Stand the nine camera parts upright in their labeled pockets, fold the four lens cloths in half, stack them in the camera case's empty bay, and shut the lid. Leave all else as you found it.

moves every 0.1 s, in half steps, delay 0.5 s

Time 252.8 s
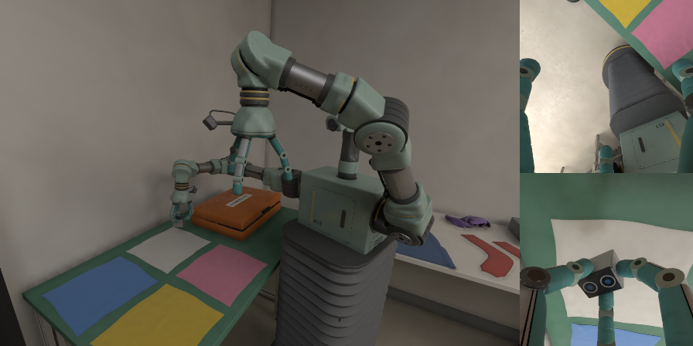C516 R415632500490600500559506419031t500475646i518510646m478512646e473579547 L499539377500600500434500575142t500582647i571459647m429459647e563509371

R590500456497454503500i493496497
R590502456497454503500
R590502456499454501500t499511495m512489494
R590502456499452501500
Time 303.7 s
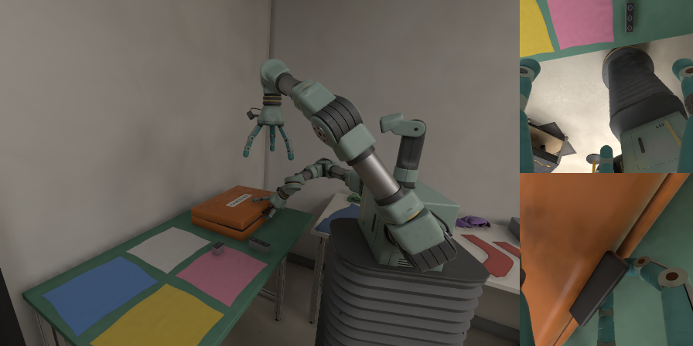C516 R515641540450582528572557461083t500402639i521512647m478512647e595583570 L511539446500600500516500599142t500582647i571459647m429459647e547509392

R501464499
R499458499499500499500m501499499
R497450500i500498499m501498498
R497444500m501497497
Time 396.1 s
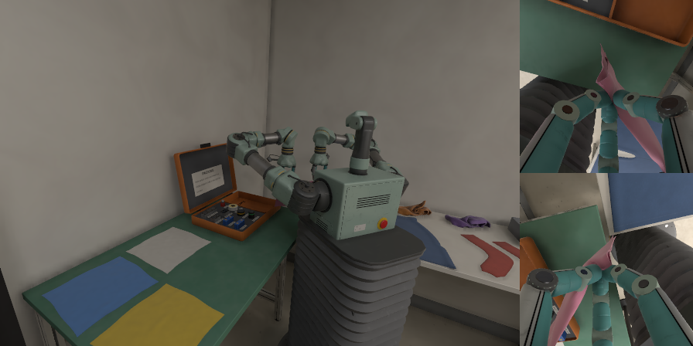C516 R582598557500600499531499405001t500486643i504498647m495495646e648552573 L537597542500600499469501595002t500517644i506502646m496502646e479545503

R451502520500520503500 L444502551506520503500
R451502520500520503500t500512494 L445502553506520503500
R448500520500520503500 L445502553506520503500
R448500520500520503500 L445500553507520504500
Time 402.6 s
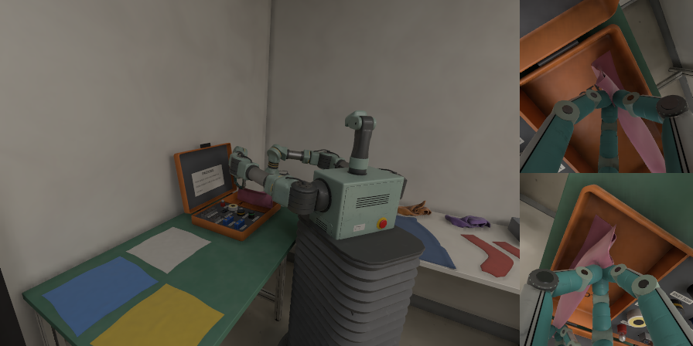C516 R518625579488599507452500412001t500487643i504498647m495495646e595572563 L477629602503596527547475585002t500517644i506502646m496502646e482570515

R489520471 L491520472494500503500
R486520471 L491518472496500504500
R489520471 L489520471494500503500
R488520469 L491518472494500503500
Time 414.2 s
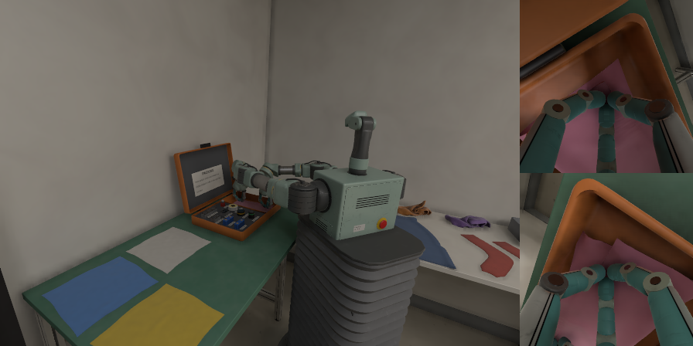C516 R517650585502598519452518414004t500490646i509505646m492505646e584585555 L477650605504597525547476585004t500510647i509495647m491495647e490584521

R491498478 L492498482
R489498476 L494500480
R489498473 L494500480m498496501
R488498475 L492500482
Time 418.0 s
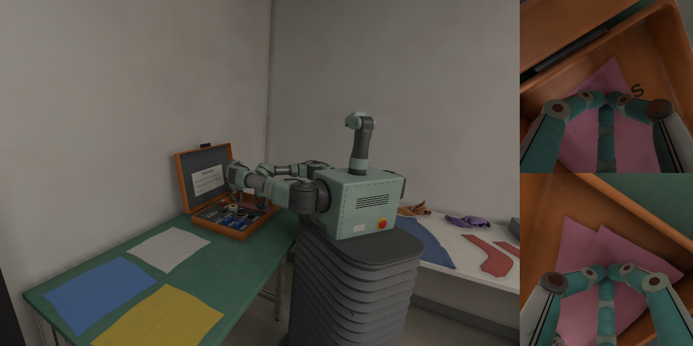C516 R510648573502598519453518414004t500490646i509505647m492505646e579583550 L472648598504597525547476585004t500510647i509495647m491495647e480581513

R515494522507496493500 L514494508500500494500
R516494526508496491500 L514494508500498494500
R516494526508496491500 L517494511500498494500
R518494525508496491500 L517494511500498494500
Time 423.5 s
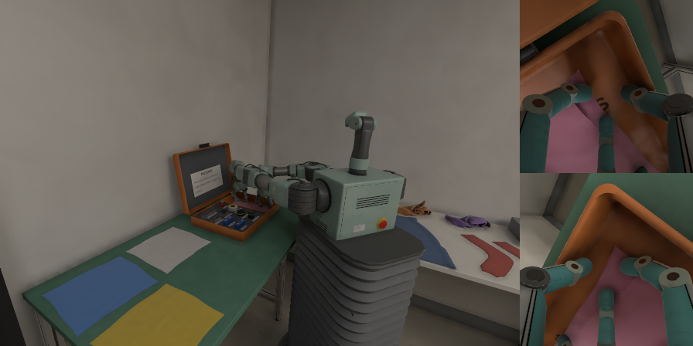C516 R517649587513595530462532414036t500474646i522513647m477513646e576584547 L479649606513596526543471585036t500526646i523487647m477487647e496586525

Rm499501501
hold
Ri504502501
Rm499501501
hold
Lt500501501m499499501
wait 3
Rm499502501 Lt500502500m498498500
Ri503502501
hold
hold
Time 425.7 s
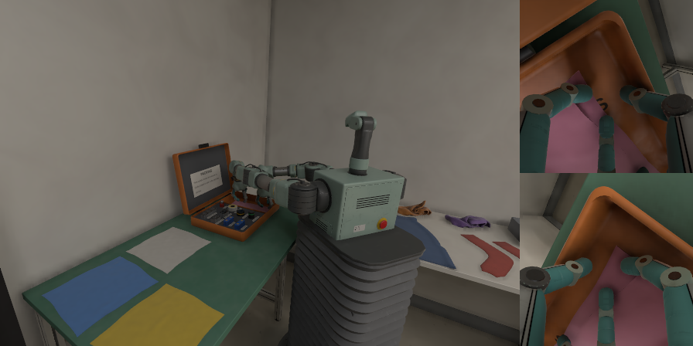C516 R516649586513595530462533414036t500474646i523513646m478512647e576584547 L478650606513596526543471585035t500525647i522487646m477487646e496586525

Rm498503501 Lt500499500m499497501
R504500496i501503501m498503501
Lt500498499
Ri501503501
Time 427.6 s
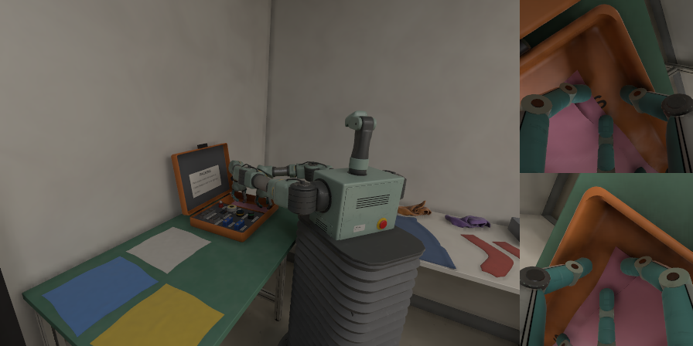C516 R515649584513595530462532413036t500474646i522514647m477514647e575584547 L478649605513596526543471585036t500525647i522486647m478487647e492585522

Rm500501501 Lt500502500
Ri503501501
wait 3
Lt500503501m498499501
Ri502501501
hold
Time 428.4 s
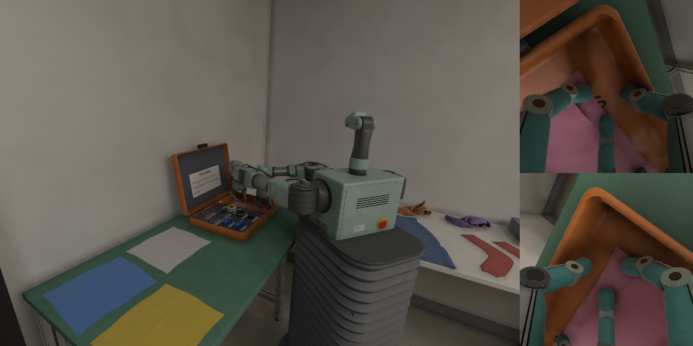C516 R515649584513595530462532413036t500474646i523514646m477513647e575584547 L478649605513596526543471585035t500525646i522487647m477487647e491585522

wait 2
Rm499501500
Ri501500501 Lt500503501
Rm499502500
Ri501501502
Rm499502501
Lm499499500
hold
Ri502502501 Li501499500
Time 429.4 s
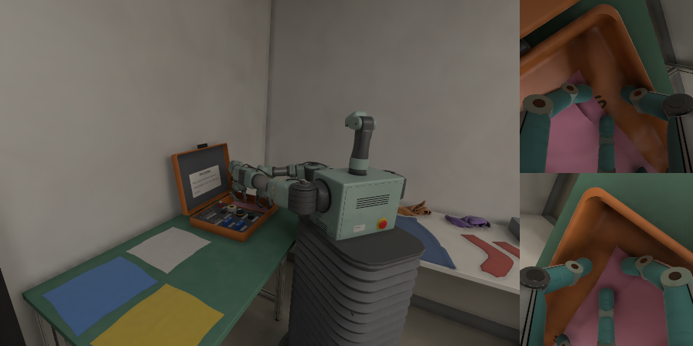C516 R515649584513595530462532414036t500474646i523513646m478513646e575584547 L478649605513596526543471585036t500526646i522487647m477487647e491585522

hold
Lt500502501
Ri503502500
Lm499499501
hold
hold
Ri502502501m499501501
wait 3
Lt500502500
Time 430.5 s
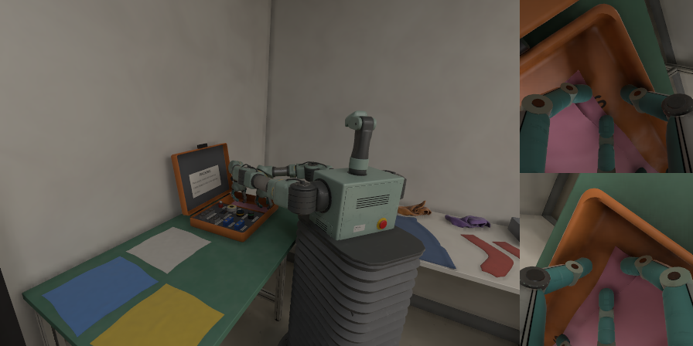C516 R515649584513595530462532414036t500474646i523513647m478513647e575584547 L477649605513596526543470585036t500526647i523487646m477487647e491585522

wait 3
Ri501502500m499501500
hold
Ri501502501
hold
R506496497 L507496496i501500501
R504492496m499501501 L505492494t500503501
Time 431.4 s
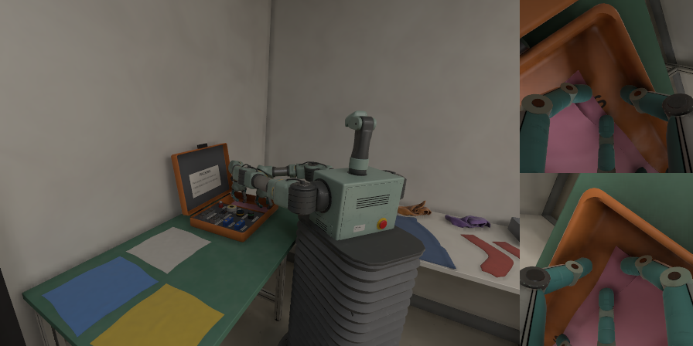C516 R515649584513595530462532413036t500474646i523513647m478513647e575584547 L477649605513596526543471585036t500526646i523487646m478487647e491585522

R503488494 L505486491
R503486494 L504484490
R503488494i499500500m501499500 Li499500500
Ri499499499 Lt500499499i499500499m501500499
R504494496 Lt500498499m501501499
hold
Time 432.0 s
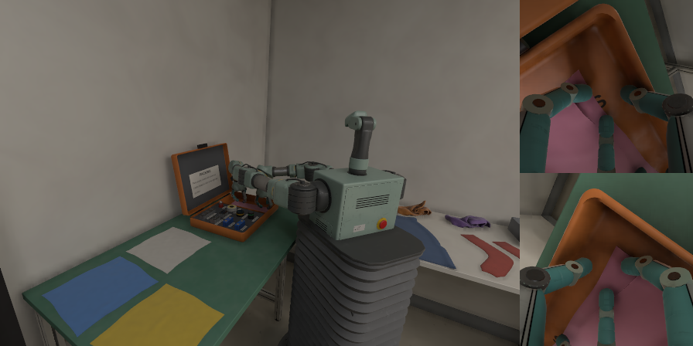C516 R515649584514595529462532413037t500474646i523514647m477514647e575583547 L478649605513596526543471585036t500526647i523487647m477487647e491585522

Ri500499500 Lt500499500
hold
hold
hold
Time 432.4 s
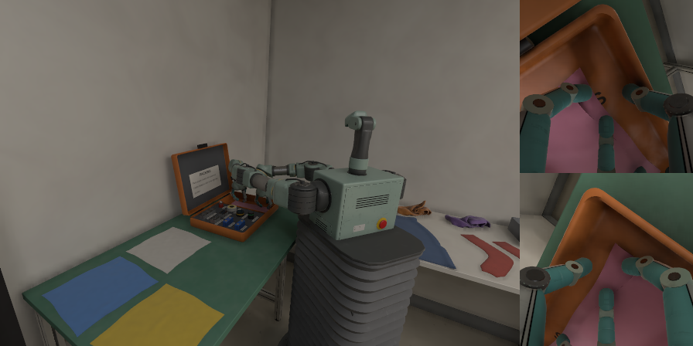C516 R515648584514595529462532414037t500474646i523514647m477513647e575582547 L477648604513596526543471585038t500528647i523487647m477486647e489584521

L505496491
hold
L505496491
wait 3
R507498498 L507496496
R513498501 L513496501 B500500503
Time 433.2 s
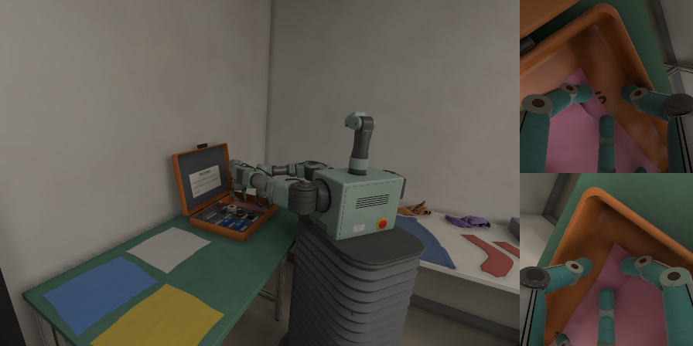C516 R515648584514595529462532414036t500474646i523513647m477513647e575582547 L477648604513596526543471585036t500526647i522487646m477487646e489584520

R519496506501502501500 L521496506500502500500 B500500507
R524496509501504501500 L527496512500504500500 B500500510
R527496512500506500500 L532496516500506500500 B500500511
R527496512 L530496515500506500500 B500500511
R522496509500504500500 L527496509 B500500508
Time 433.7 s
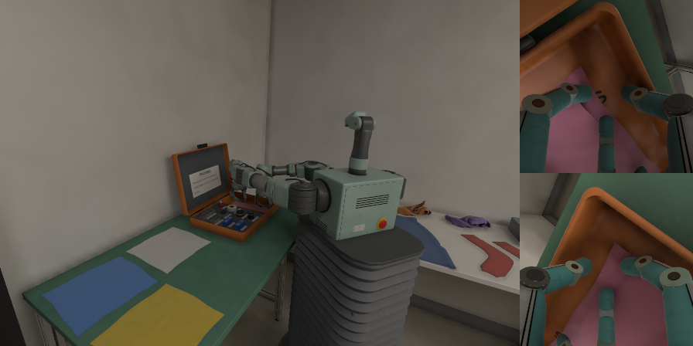C516 R515648584514595529462532414036t500474646i523513647m477513647e575582547 L477648604513596526543471585036t500526647i522487646m477487646e488584520

hold
R508498500
hold
L507496490
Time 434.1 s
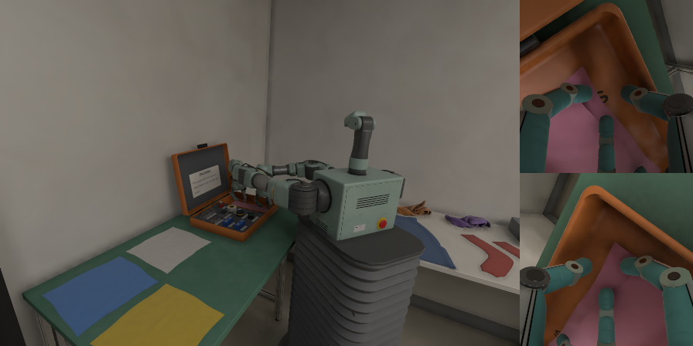C516 R515648584513594530462533413036t500474646i523513647m477513647e576582549 L477648604513596526543471586036t500526647i522487646m477487646e492584521

hold
hold
R506496500503500500500 L505496491503500500500e483502489
R504496501 L504496490506500497500
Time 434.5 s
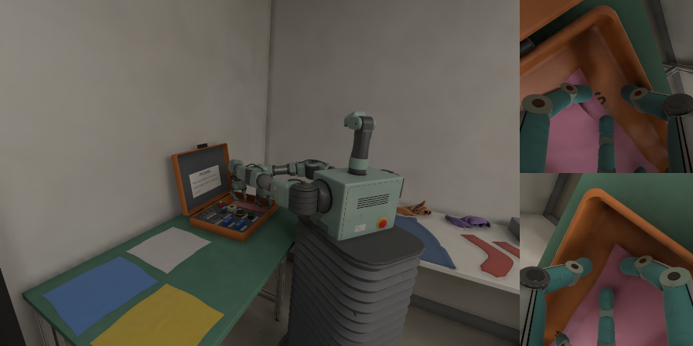C516 R515648584513594530462533414036t500474646i523513647m477513647e576581551 L477648604513596526543471585036t500526647i522487646m477487646e499585524

R502496504506500497500 L502496489510500495500
R500498506508500497500 L502496489514500494500
R500500506510500495500 L501498490518500492500
R502502507511500497500 L500500492519500491500
R503504506 L500504494515500492500
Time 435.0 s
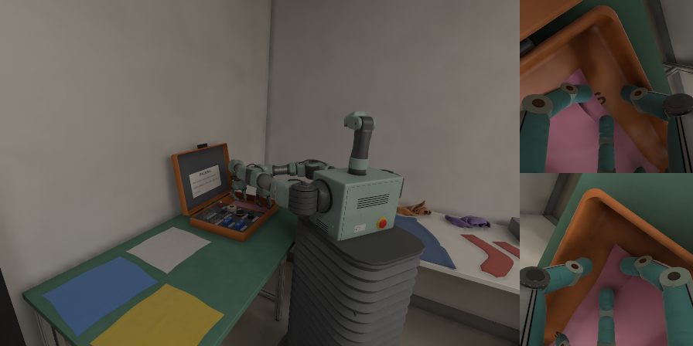C516 R515648584513594530462533414036t500474646i523513647m477513647e576581551 L478648604513596526543471585036t500526647i522487646m477487646e499585524

R503506503504500498500 L504504496510500495500
R506506500 L506504497
L506502497
R506500497
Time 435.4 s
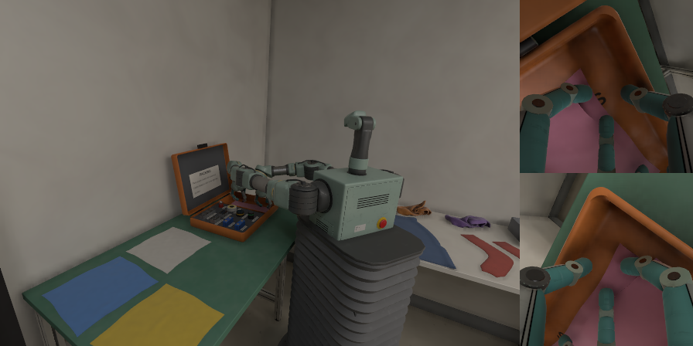C516 R515648585515593534462537415036t500474646i523513647m477513647e574582549 L477648604516593532542464583036t500526647i522487646m477487646e487585517

Rm500501500
hold
L504498496
Ri500501500 Lm500499500
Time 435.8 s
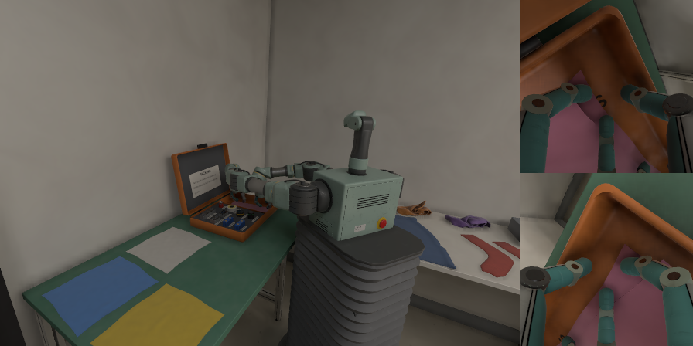C516 R514649586516591537463540416036t500474646i523513647m478513647e573583548 L477649604520590539541456580036t500526647i522487646m477487646e482587512

hold
Rm500502500 Li501500501
Ri501501500 Lm500499501
R504500498t500505500i496498500m505499500 Lt500495500i496502500m504502500
R504500498499500501500m504498500 L508498494
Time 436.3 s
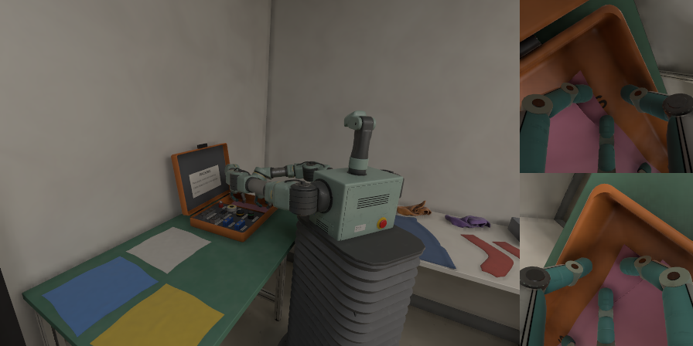C516 R514649586516591537463540416035t500474646i522512646m478512647e573583548 L477649604520590539541456580036t500526647i522487646m477487646e482587512

R503500500496500502500t500505500m504498500 L512500492t500495500i495502500m505502500
Rt500505500i496498500m505498500 L514500491t500495500i496502500m505502500
R504500501496500502500t500505500i496498500 L514498491t500495500i496502500m505502500
R503500500496500502500t500505500i496498500m505498500 L514498491t500495500i496502500m505502500
R503500500494500503500t500505500i496498500m505498500 L512498492t500495500i496502500m505502500
R503500500494500503500t500505500i496498500m505499500 L512500492t500495500i496502500m505502500
R503500500494500503500t500505500i496498500m505499500 L512500492t500495500i496502500m505502500
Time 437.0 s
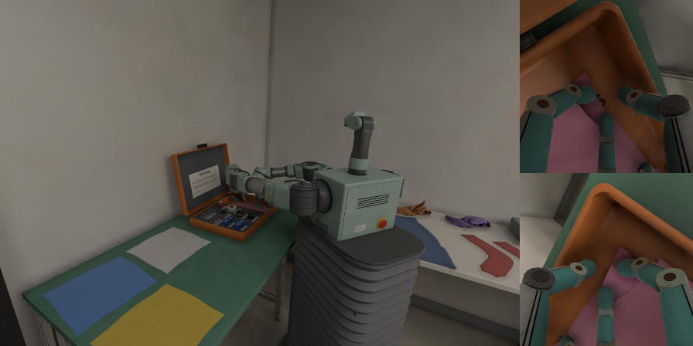C516 R514649586516592537463540416028t500478646i519511646m480511647e573583548 L477649604520590539541456580029t500522647i519489646m480489647e482588512

R504500498494500503500t500505500i496498500m505498500 L514500491t500495500i496502500m505502500
R504500498t500505500i496498500m505498500 L514500491t500495500i496502500m505502500
R504500498496500502500t500505500i496498500m505498500 L514500491t500495500i496502500m505502500
R504500501496500502500t500505500i496498500m505499500 L512500492t500495500i496502500m505502500
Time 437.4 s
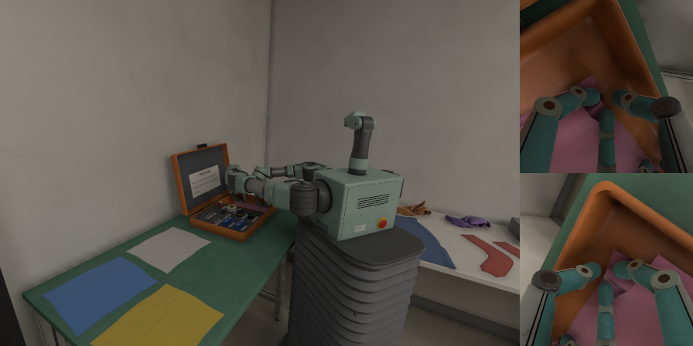C516 R514650587515593534462537415016t500485647i514508646m485508647e573584547 L479650603520590539541456580016t500515647i514492646m485492647e480587510

R504500501496500502500t500506500i496498500m506498500 L511500494t500495500i495502500m505502500
Rt500504499i499500500m506498500 Lt500493499i494502499
R504502498t500502498m507497499 Li493503499m502500499
Rt500504498i497498499 Lt500494497i492503496m508503496
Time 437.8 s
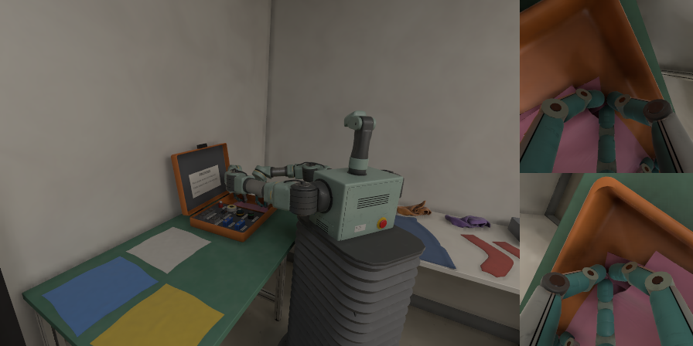C516 R513650587513594531462534414005t500491647i510506646m489505647e573584547 L481650602520590539541456580004t500509647i510495646m491495647e479588509

Rt500509496i492495496m508497495 Lt500490494i487506492m514507492
Rt500513494i487493493m512494492 Lt500486492i482508489m519510489
Rt500516492i483491490m516492489 Li482508489
Rm516492489 Lm519510489
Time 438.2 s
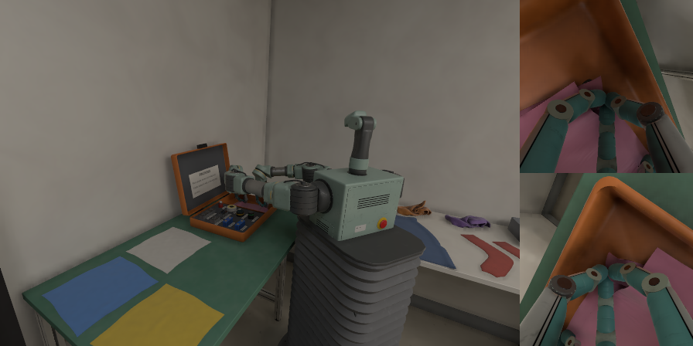C516 R513650587513595529461531413002t500493649i509506648m492503648e572584546 L482650601519590539541456580000t500506648i509497648m492497648e478587508

R504500498 L504498498
R504496498 L504496498
R504492498 L504492498i482508489
R506488497 L504488498
R506488497 L503486497
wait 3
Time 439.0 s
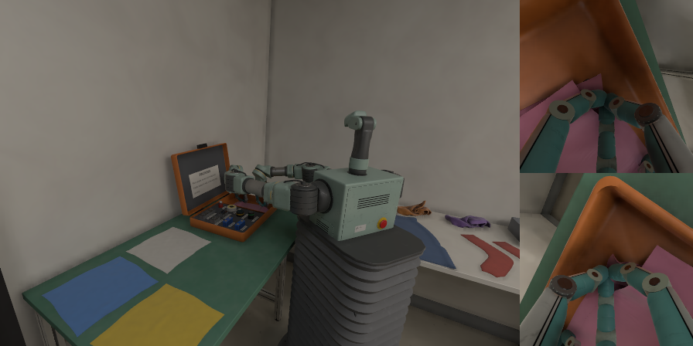C516 R513650587513595528461531413000t500494648i509506647m494503648e572584546 L482650601520590539541456580000t500504648i508497648m493496648e478587508

hold
R506496497
hold
L504496498
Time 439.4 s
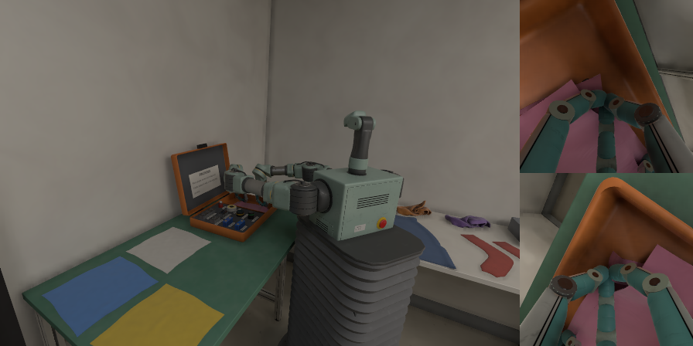C516 R513649587513595528461531413000t500495648i509506647m494503648e572584547 L482648601520590539541456580000t500504648i508497648m493496649e477586508

L503496500
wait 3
R505492494 L503492497
R505488494 L503488497
R507482493 L501482496
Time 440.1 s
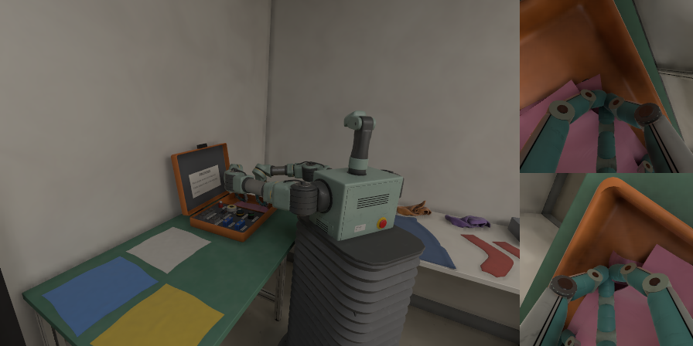C516 R513648587513595529461531413000t500495648i509506647m494503648e572583546 L482648601520590539541456580000t500504648i508497648m493496649e477586508

R507480493 L500478494
R507476493 L498474493
R507472493 L498472493
R505470491 L500472494
R505470491 L500472494
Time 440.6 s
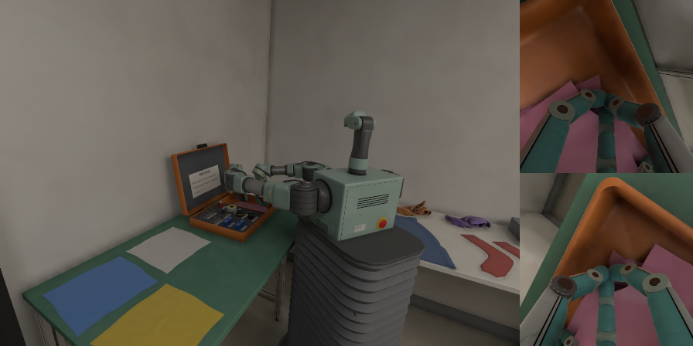C516 R513648587513595529461531413000t500495648i509506647m494503648e572583547 L482648601520590539541456580000t500504648i508497648m493496649e478586508

R505472491 L500472494
R507476493 L500474494
R507480493 L500478494
R505482494 L500482494
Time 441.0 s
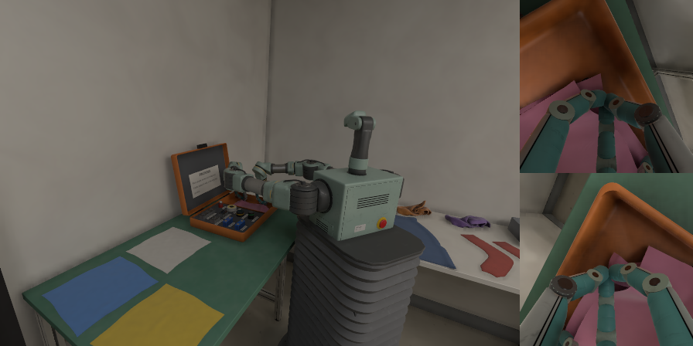C516 R513645586513595529461531413000t500495648i509506647m494503648e573581548 L481644601520590539541456580000t500504648i508497648m493496649e477584507

L500488497
hold
hold
hold
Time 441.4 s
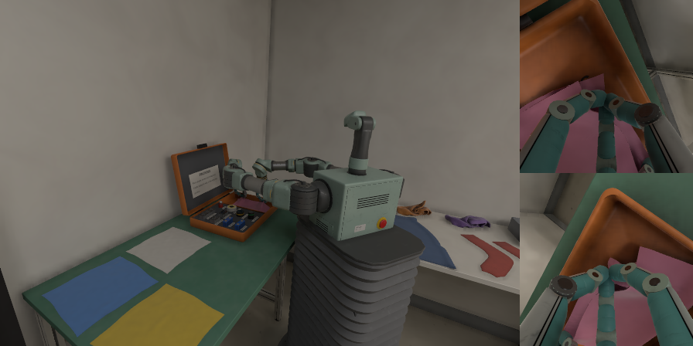C516 R513640585513595529461531413000t500495648i509506647m494503648e574577548 L480640600520590539541456580000t500504648i508497648m493496649e476582507

R506492497497500503500 L506490497
R506486497496500504500 L504484496
R508478497495500506500 L503478497500498503500
R508474497495500506500 L503474497
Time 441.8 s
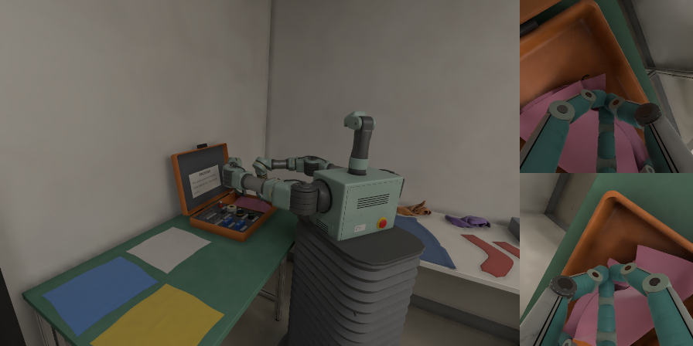C516 R513638585513595529461531413000t500495648i509506647m494503648e574576549 L480638600520590539541456580000t500504648i508497648m493496649e476581507

R508470497495502509500 L503470497500496506500
R507466496493502510500 L503466497
R508460497492502512500 L503462497499496507500
R508458497490502510500 L504458498
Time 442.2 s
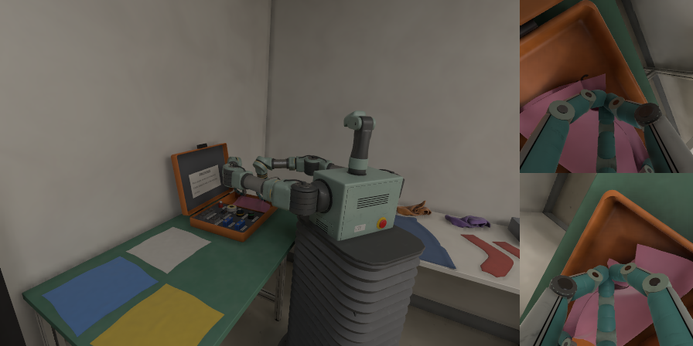C516 R513637585511596527461529413000t500495648i509506647m494503648e574576549 L480637600520590539541456580000t500504648i508497648m493496649e476580507

R508456497490502510500 L506456500497496506500
R508456500492500512500 L503454500
R507454498493500510500 L503456500500498506500
R508456500493500510500 L503456500500498506500
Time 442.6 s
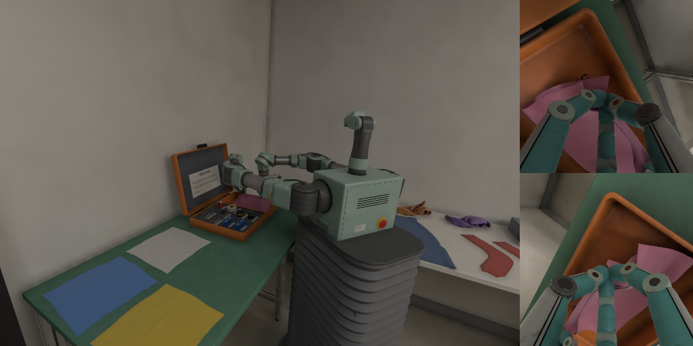C516 R513633585507597524459525412000t500495648i509506647m494503648e578573552 L479633600517590539540457581000t500504648i508497648m493496649e475577506

R507456498493500507500 L506456500
R507456501495500509500 L506454500499500504500
R506456500495500509500 L506454500499500504500
R506456500495500509500 L506456500499500504500
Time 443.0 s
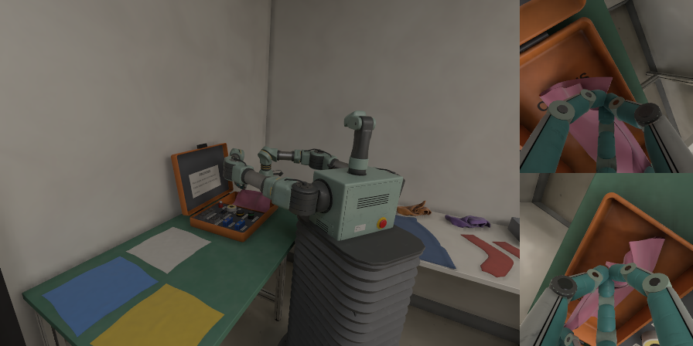C516 R514626585501598519457517411000t500495648i509506647m494503648e582569556 L479626601513591539540459582000t500504648i508497648m493496649e476573507

R507458501495500506500 L503458500
R506460500495500506500 L503462500499498504500
R506466497496500504500 L503464500
R507470498497500506500 L504468498
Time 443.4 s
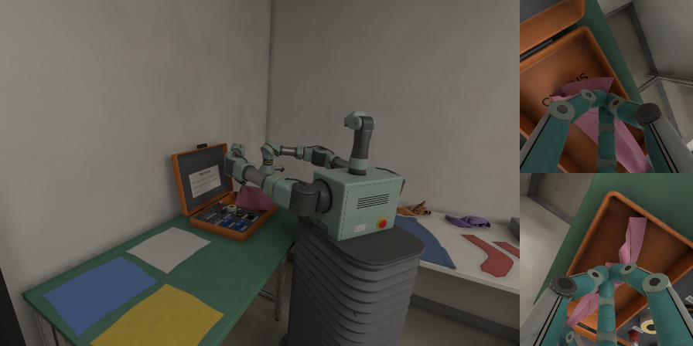C516 R514620585497599516456513411000t500495648i509506647m494503648e585565558 L479620601511592539540460582000t500504648i508497648m493496649e477568507

R506474500 L504474498500500503500
R506478500499500504500 L504478498
L504486498
hold
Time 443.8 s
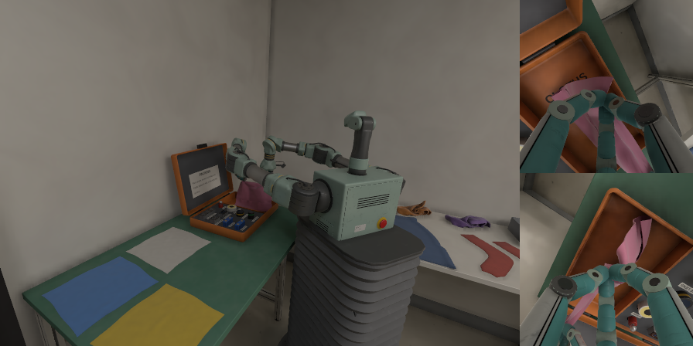C516 R514612585492599512456508411000t500495648i509506647m494503648e587562558 L479612601509592538541462583000t500504648i508497648m493496649e479564508

hold
hold
hold
hold
